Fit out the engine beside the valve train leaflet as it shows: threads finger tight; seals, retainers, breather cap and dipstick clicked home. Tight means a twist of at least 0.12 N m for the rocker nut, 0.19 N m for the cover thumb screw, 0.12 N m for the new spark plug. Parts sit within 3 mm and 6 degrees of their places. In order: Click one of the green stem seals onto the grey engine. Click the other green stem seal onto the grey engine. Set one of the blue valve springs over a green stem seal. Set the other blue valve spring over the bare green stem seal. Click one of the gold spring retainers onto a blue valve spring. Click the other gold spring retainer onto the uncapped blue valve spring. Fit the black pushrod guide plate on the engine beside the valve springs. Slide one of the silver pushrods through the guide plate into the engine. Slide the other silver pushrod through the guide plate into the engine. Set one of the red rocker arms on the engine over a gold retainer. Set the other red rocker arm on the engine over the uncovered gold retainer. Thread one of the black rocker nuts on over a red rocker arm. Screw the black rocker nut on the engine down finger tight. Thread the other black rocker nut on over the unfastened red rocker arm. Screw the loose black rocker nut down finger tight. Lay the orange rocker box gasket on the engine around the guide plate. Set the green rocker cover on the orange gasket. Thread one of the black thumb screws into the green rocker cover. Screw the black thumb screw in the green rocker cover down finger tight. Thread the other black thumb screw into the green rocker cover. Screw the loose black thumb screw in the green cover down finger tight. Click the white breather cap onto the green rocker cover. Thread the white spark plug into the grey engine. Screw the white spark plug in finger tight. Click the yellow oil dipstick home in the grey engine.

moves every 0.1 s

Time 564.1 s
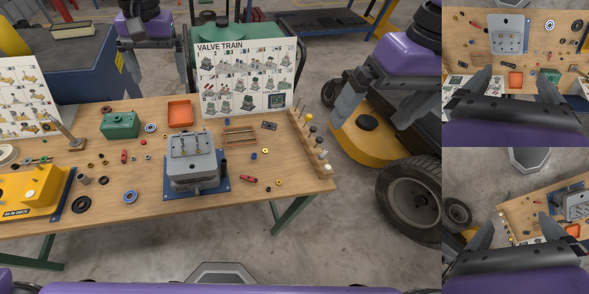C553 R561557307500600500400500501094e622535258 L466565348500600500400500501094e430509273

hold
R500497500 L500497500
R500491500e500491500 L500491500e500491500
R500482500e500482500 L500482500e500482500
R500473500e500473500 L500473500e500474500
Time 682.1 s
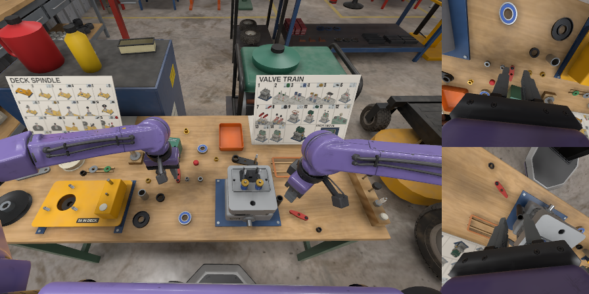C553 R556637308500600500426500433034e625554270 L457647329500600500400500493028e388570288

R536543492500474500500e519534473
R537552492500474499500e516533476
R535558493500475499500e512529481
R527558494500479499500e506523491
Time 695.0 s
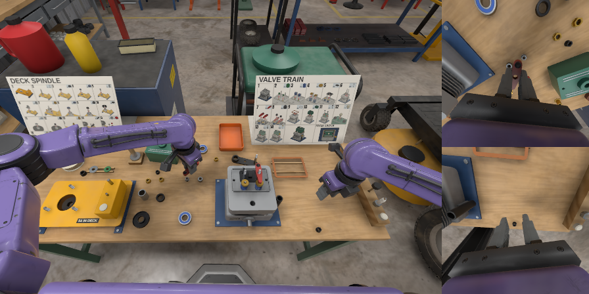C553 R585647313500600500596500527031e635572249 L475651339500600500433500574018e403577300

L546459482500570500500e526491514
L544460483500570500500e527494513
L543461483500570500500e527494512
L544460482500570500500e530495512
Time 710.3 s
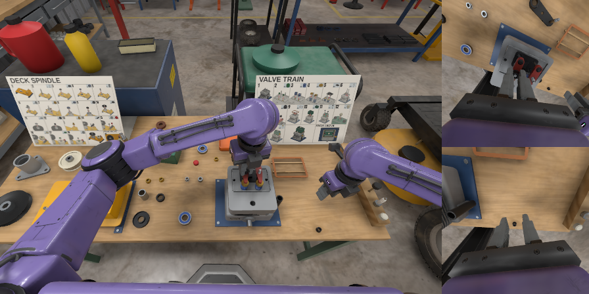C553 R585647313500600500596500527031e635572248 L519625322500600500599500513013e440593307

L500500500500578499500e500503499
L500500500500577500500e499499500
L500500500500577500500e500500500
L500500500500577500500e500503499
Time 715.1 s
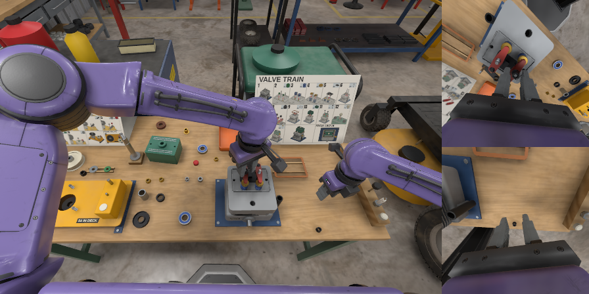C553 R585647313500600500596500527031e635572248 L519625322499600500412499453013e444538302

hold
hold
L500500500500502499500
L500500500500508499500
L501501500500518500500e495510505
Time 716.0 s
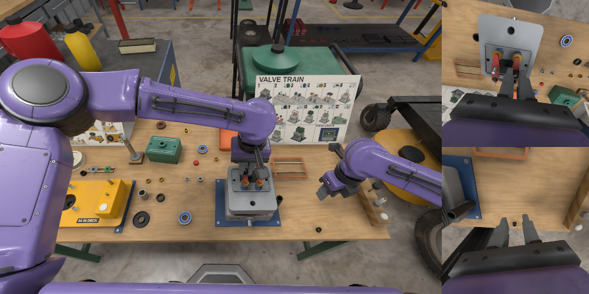C553 R585647313500600500596500527031e635572248 L519625322500600500401500511013e441544305

L500501500500577500500
L500501500500578500500e491534510
L500501500500578500500
L500501500499578500500e493532507
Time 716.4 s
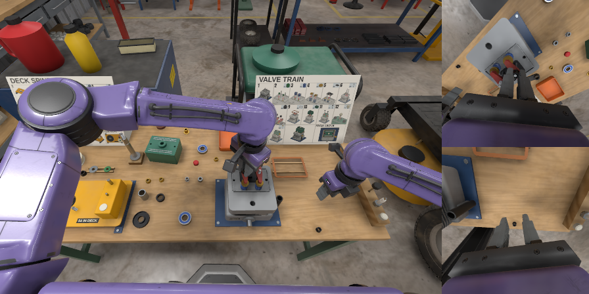C553 R585647313500600500596500527031e635572248 L519625322500600500442500581013e438554308

L500501500499578500500
L500501500500577500500e496532505
L500501500500577500500
L500501500500577499500e497532503
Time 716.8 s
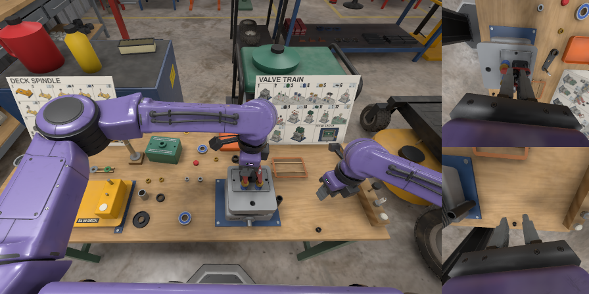C553 R585647313500600500596500527031e635572248 L519625322499600500521500598013e437563309

L500501501500578499500
L500500501500578500500e500531501
L500500501500578500500
L500500501500577500500e500531499
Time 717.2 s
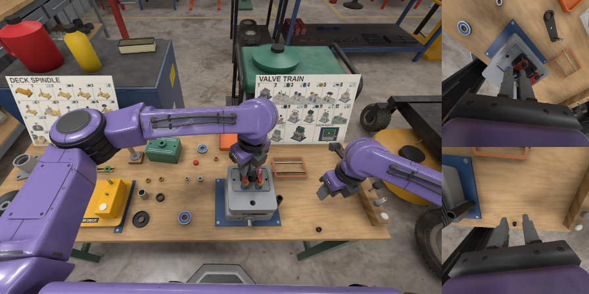C553 R585647313500600500596500527031e635572248 L519625322500600500587501549013e436571310

L500500501500577499500
L500500501500577499500e502532497
L500500501500578499500
L500500501500578500500e506529496
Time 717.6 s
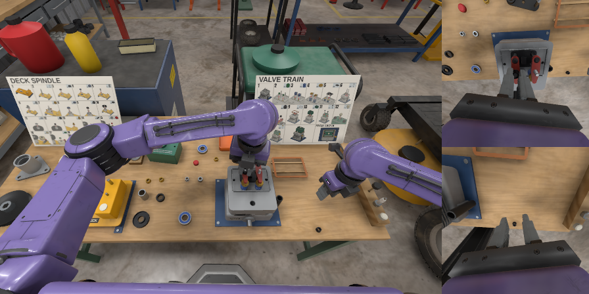C553 R585647313500600500596500527031e635572249 L519625322500600500595500469013e437581309

L501500501500578499500
L501500501500577499500e507529494
L501500501500577499500
L501500501500573499500e508529492
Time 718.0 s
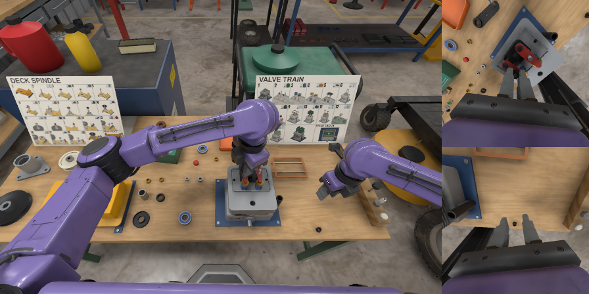C553 R585647313500600500596500527031e635572249 L519625322499600500540500408013e439589308

L501500501500554499500
L501500501500532499500
hold
hold
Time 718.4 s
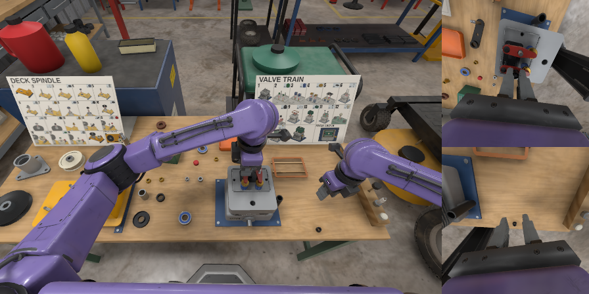C553 R585647313500600500596500527031e635572249 L519625322500600500504500400013e440594306

L501500501500501500500
hold
hold
L501500501500499500511
hold
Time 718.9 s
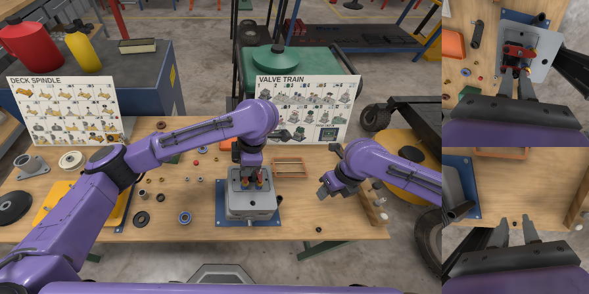C553 R585647313500600500596500527031e635572249 L519625323500600500503500400024e440594306

hold
hold
L499500499500496500500
L499500499500477500500
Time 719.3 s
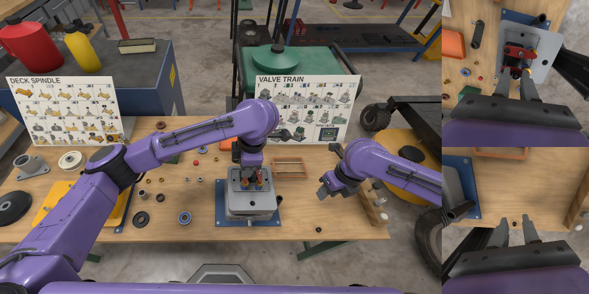C553 R585647313500600500596500527031e635572248 L519625323500600500505500400024e440594306

L500500499500454500500e495484505
L500499500500436500500
L500500500500427500500e493476506
L499499500500424500500
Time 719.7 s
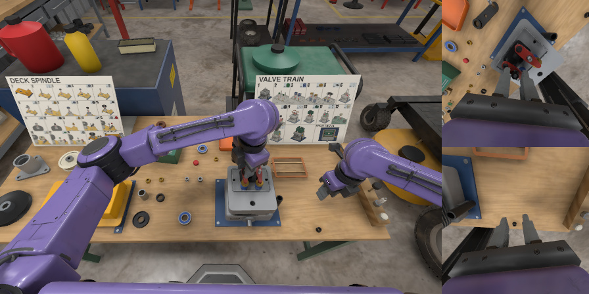C553 R585647313500600500596500527031e635572248 L519625322500600500557500418024e438588308

L499500500500423500500e495474505
L500499500500423500500e495474504
L500500500500423500500
L500499500500423500500e496474502
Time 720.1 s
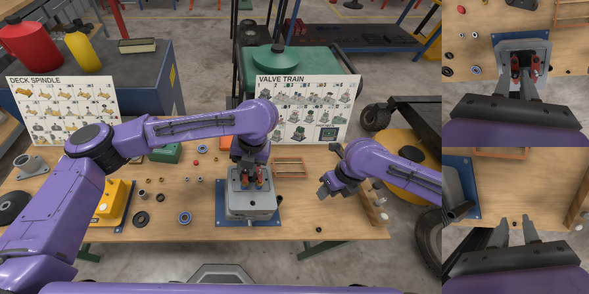C553 R585647313500600500596500527031e635572248 L519625322500600500599500487024e437579309

Re500500500 L500500500500423500500
L500499500500423500500
L500500500500422500500e498471500
L500499500500422500500e501471500
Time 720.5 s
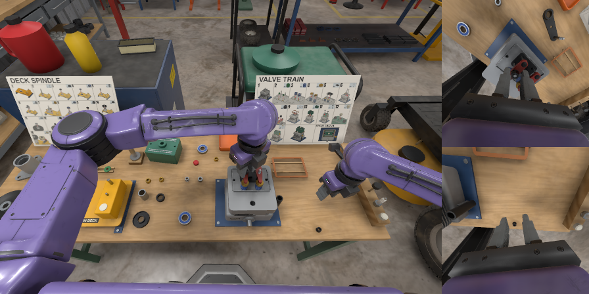C553 R585647313500600500596500527031e635572248 L519625322500600500576500565024e436571310

Re500500500 L499499500500422500500
L500499500500423500500
L499500500500423500500
L500500500500423500500e505470496
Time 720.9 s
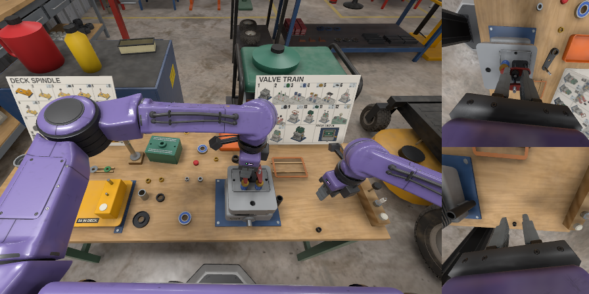C553 R585647313500600500596500527031e635572248 L519625322500600500502500600024e437562309

L500500500500423500500
L500500500500423500500e506472494
L499499500500422500500
L499499500500422500500e507472492
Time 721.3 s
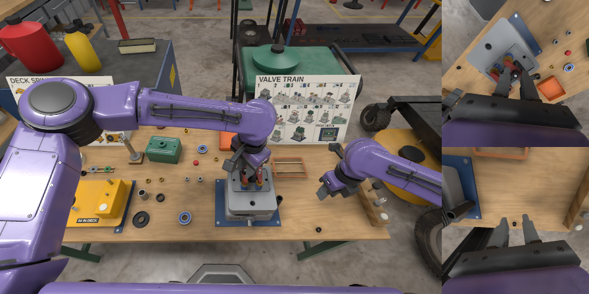C553 R585647313500600500596500527031e635572248 L519625322500600500427500569024e439552307

L500499500500422500500
L500500500500423500500e510472490
L500500501500425500500
L500500501500434500500e510476489
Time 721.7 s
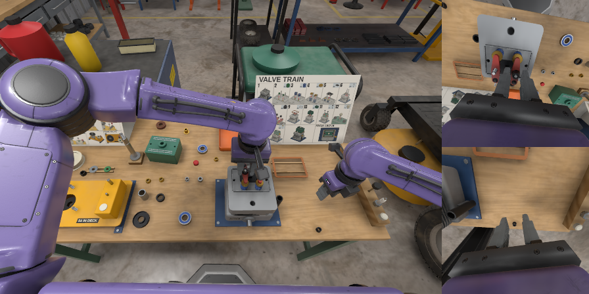C553 R585647313500600500596500527031e635572248 L519626322499600500400499492024e442543304

L499499501500447500500
L499499500500466500500
hold
hold
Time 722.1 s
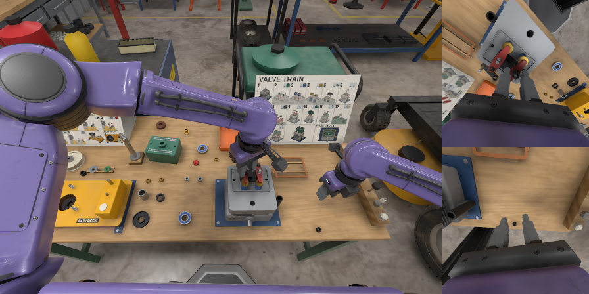C553 R585647313500600500596500527031e635572248 L519625322500600500415499448024e445538302

L500500500500498500476
hold
hold
hold
L501500500500502500500
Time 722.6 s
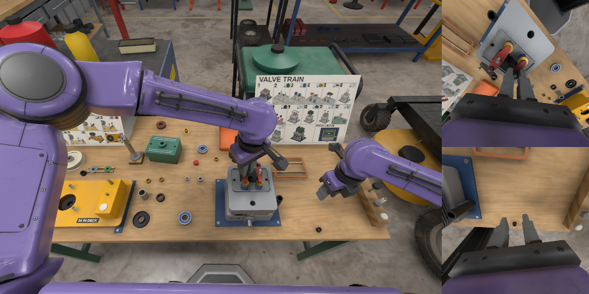C553 R585647313500600500596500527031e635572248 L519625322500600499416499446013e445538302

L501500500500508499500
L501501500500518499500e495509505
L501501500500537499500
L501501500500555500500e488524511
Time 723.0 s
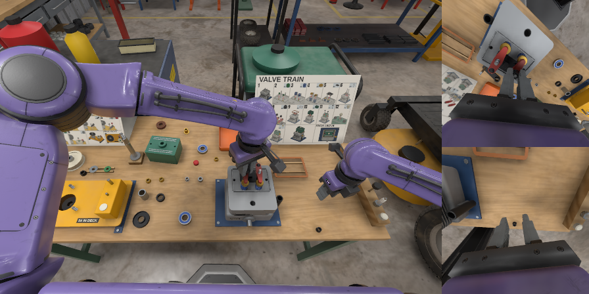C553 R585647313500600500596500527031e635572248 L519625322500600500408500460013e444540303

L501501500500569500500
L500501500500575499500e487532513
L500501500500577499500e489533512
L500501500500578499500
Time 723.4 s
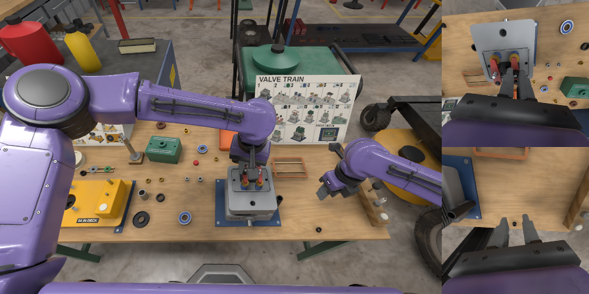C553 R585647313500600500596500527031e635572248 L519625322500600500406500534013e440548306

L500501500500578500500e491533509
L500501500500578500500
L500501500500578500500e493532506
L500501500499578500500e495532505
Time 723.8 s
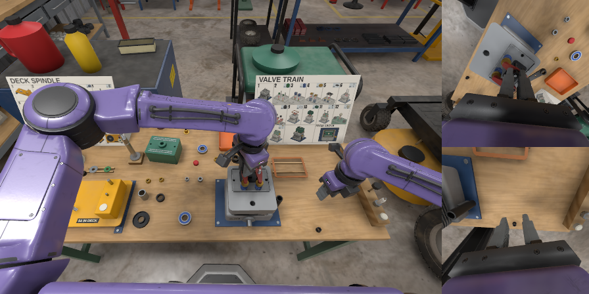C553 R585647313500600500596500527031e635572248 L519626322500600500463500593013e437557309

L500501500499578500500
L500501500500578500500e496530503
L500501501500578499500e496530502
L500500501500578499500e498531502
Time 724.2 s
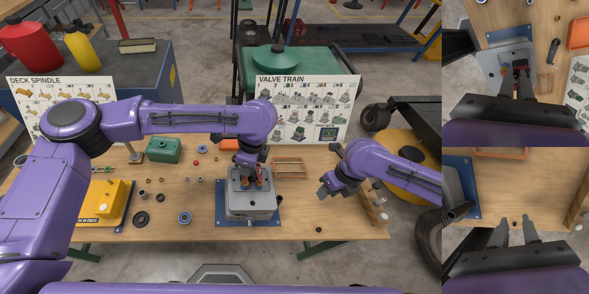C553 R585647313500600500596500527031e635572248 L519625322500600500544500590013e436566310

L500500501500578500500e499532500
L500500501500578500500
L500500501500577500500e503528499
L500500501500577500500
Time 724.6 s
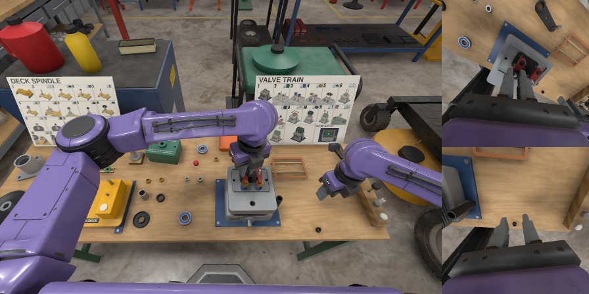C553 R585647313500600500596500527031e635572249 L519626322499600500596501527013e437576310

L500500501500577499500e503530497
L500500501500578499500
L500500501500578499500e505530495
L501500501500578499500e506530494
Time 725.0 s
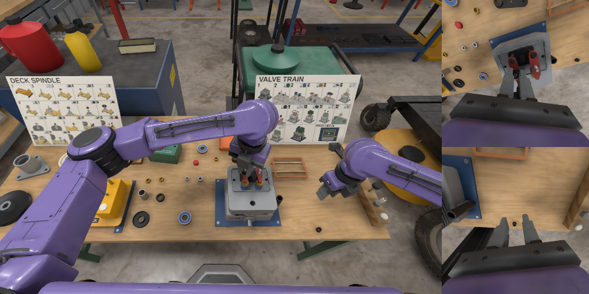C553 R585647313500600500596500527031e635572248 L519625322499600500584500446013e437584309

L501500501500577499500
L501500501500573499500e508528493
L501500501500554499500
L501500501500532500500
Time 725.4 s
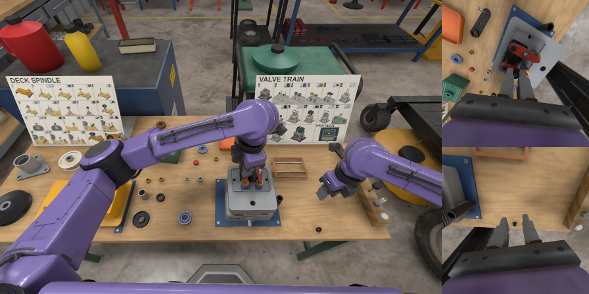C553 R585647313500600500596500527031e635572248 L519625322500600500522500403013e440592307

hold
hold
hold
hold
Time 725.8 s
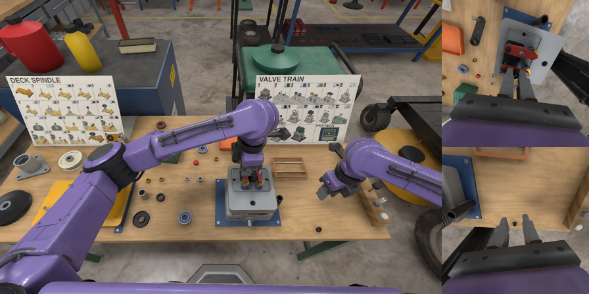C553 R585647313500600500596500527031e635572249 L519625322500600500510500401013e440593307

L501500501500499500511
hold
hold
hold
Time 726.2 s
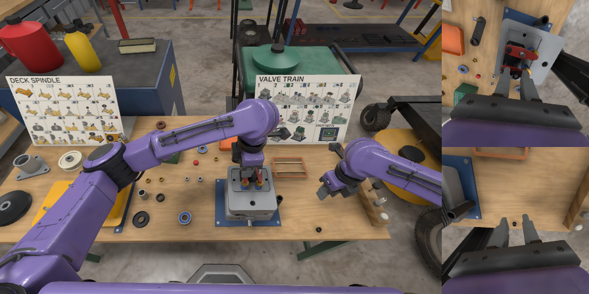C553 R585647313500600500596500527031e635572248 L519625323500600500511500401024e440593307

L500500499500496500500
L499500499500477500500e498493502
L499500499500454500500
L500500500500436500500e493480505
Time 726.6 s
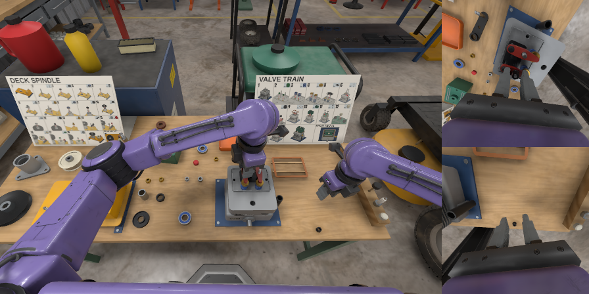C553 R585647313500600500596500527031e635572248 L519626322499600500529500404024e440591307

L500499500500427500500
L500499500500424500500e493475505
L500499500500423500500
L499500500500423500500e496474504
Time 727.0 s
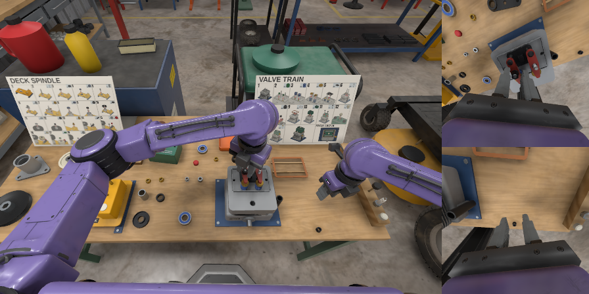C553 R585647313500600500596500527031e635572248 L519626322500600500589500454024e438583309

L499500500500423500500
L499500500500423500500e496475502
L500499500500423500500
L500499500500422500500e499474500
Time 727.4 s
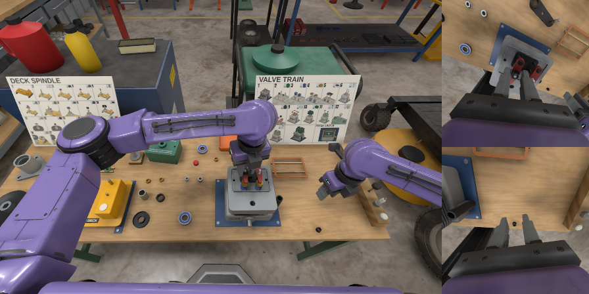C553 R585647313500600500596500527031e635572248 L519626322500600500594500535024e436575310

L500500500500422500500
L500500500500422500500e500472499
L500499500500423500500e501471498
L500499500500423500500e504474498
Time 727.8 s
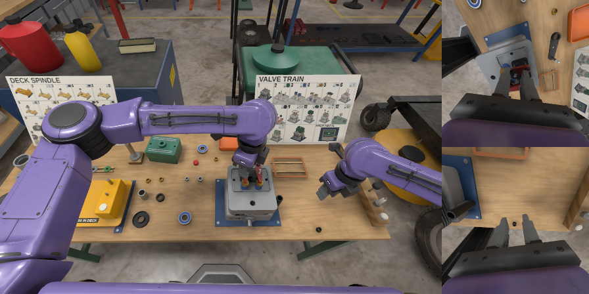C553 R585647313500600500596500527031e635572248 L519625322500600500536500593024e436565310

L500500500500423500500
L500500500500423500500e505471496
L499500500500423500500
L499499500500422500500e506472494
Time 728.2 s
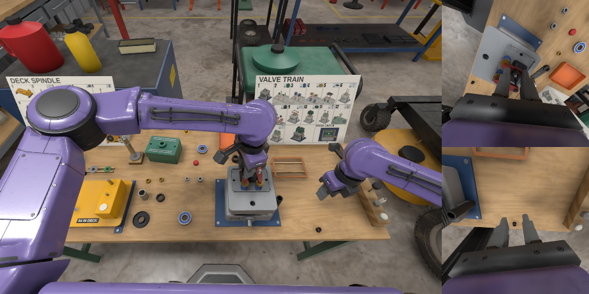C553 R585647313500600500596500527031e635572248 L519626322500600500455500590024e438557308

L499499500500422500500
L500500500500422500500e508471491
L500500500500423500500e510471490
L500500500500423500500
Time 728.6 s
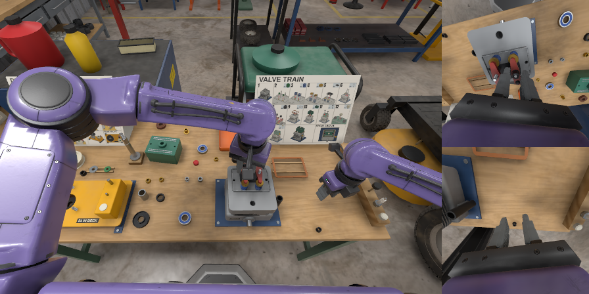C553 R585647313500600500596500527031e635572248 L519626322500600500404499526024e440547306

L500499500500425500500e511472488
L499499501500434500500
L500499501500447499500
L500499501500466499500
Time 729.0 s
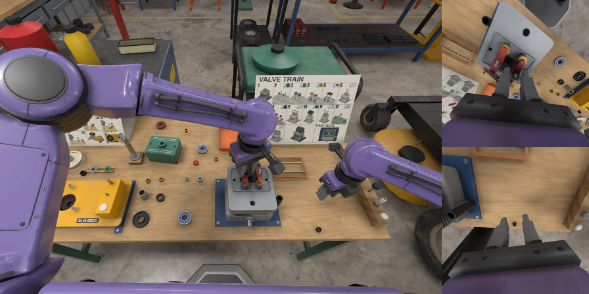C553 R585647313500600500596500527031e635572248 L519626322499600500411499454024e444539302

L500500500
hold
L499500500500498500476
hold
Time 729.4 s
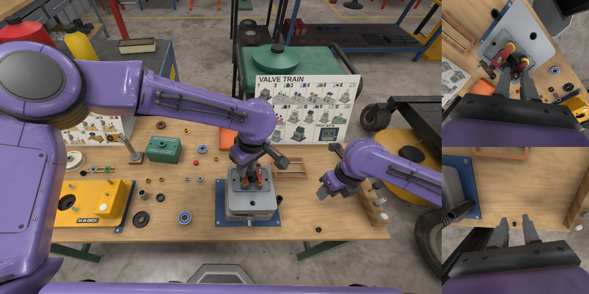C553 R585647313500600500596500527031e635572248 L519626322500600500419500441015e445537301

hold
hold
L500500501500502500500
L500500501500508500500e497506503
L500500500500518500500
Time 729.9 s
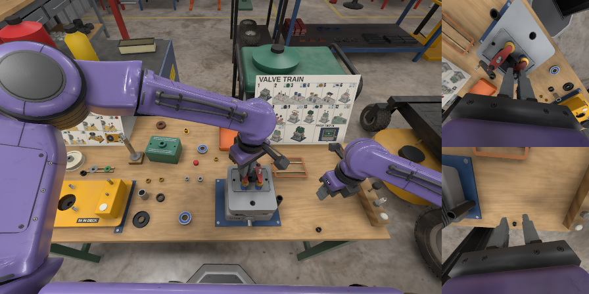C553 R585647313500600500596500527031e635572249 L519626322500600500418500443013e445537302

L500501500500537500500e491517509
L500501500500555500500
L500501500500568500500e488528513
L500500500500574500500
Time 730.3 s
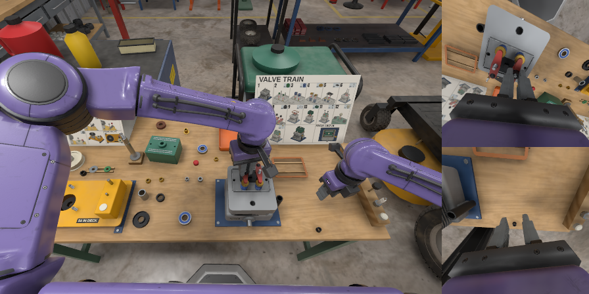C553 R585647313500600500596500527031e635572248 L519626322500600500401500488013e442543304

L500500500500576500500e488531511
L500500500500577500500
L500500500500577500500e491533509
L500500500499578500500
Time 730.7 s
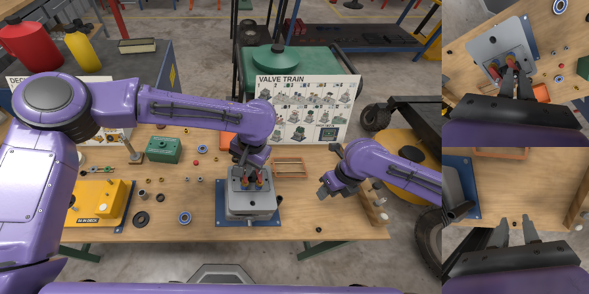C553 R585647313500600500596500527031e635572248 L519626322499600500424499565013e439552307

L500500500499578500500e493533507
L500500500499578500500
L500500500500577499500e494530504
L500500500500577499500e496530503
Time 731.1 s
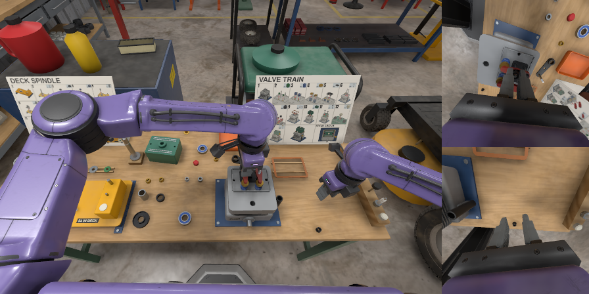C553 R585647313500600500596500527031e635572248 L519626322499600500497500600013e437562309

L500500501500577499500e498531503
Re500499501 L500500501500577500500e499531502
L500500501500577500500
L500500501500577500500e502528500
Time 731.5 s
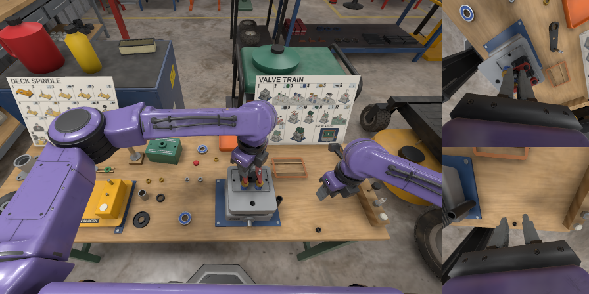C553 R585647313500600500596500527031e635572249 L519626322500600500572500569013e436571310

L500500501500578500500
L500500501500578499500e502530498
L500500501500578499500
L500500501500577499500e504530496
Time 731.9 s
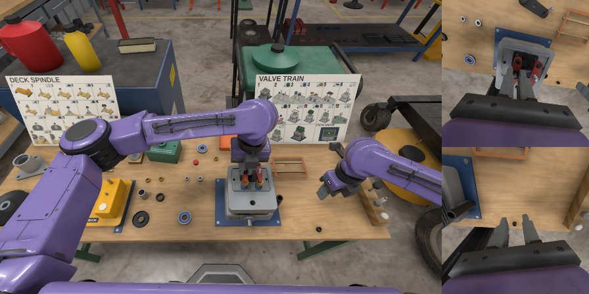C553 R585646313500600500596500527031e635572248 L519625322500600500600500492013e436579310

L500500501500577500500
L500500501500577500500e506530494
L500500501500577500500
L501500501500574500500e508528493
